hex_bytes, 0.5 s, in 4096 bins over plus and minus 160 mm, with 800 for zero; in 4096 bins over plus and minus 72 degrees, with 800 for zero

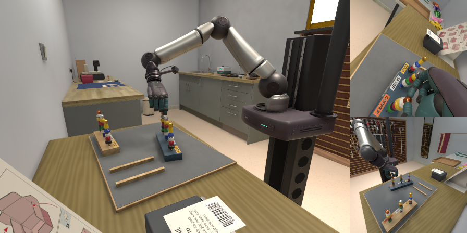R -55 215 722, 0 100 1, 31 1 -95, 2, tips 18 34 106, 19 58 108, 6 43 69, -10 40 61, -21 39 55. Base. Camera 334, -1 30 96, 100 2 0

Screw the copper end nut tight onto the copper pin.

8027E5806808809E32FFF80080080080D7F67FB8088017D77F68097D37F880E7E4800800800
